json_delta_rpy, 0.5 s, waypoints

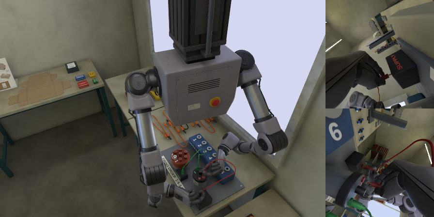R -88 -40 979, 6 94 -33, -100 6 1, 5, tips 15 36 124, 21 58 126, 5 54 125, -12 43 56, -28 40 51. L -167 11 918, 7 -99 -8, 99 8 -10, 5, tips 15 -36 125, 21 -57 126, 5 -56 125, -12 -43 56, -28 -40 51. Base. Camera -693 306 1983, 75 -18 -64, -28 -96 -6

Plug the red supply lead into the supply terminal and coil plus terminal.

{"right": {"position": {"x": 0.3, "y": -0.1, "z": 0.2}, "rotation": {"roll": 0.0, "pitch": 0.1, "yaw": -0.1}, "grip": 0.00, "thumb": {"thumb_x": 1.0, "thumb_y": 9.5, "thumb_z": -3.0}, "index": {"index_x": 0.0, "index_y": -5.8, "index_z": -1.9}, "middle": {"middle_x": 0.0, "middle_y": -3.8, "middle_z": -1.8}, "ring": {"ring_x": 0.1, "ring_y": 0.0, "ring_z": -0.1}, "little": {"little_x": 0.4, "little_y": -0.7, "little_z": 0.7}}, "left": {"position": {"x": -0.5, "y": -0.1, "z": -2.4}, "rotation": {"roll": 0.1, "pitch": 0.0, "yaw": 0.0}, "grip": 0.00, "thumb": {"thumb_x": 1.6, "thumb_y": -18.3, "thumb_z": -6.0}, "index": {"index_x": -1.1, "index_y": 9.8, "index_z": -3.5}, "middle": {"middle_x": 0.0, "middle_y": 6.6, "middle_z": -2.6}, "ring": {"ring_x": 0.2, "ring_y": 0.6, "ring_z": 0.5}, "little": {"little_x": 0.3, "little_y": 0.2, "little_z": 0.1}}}
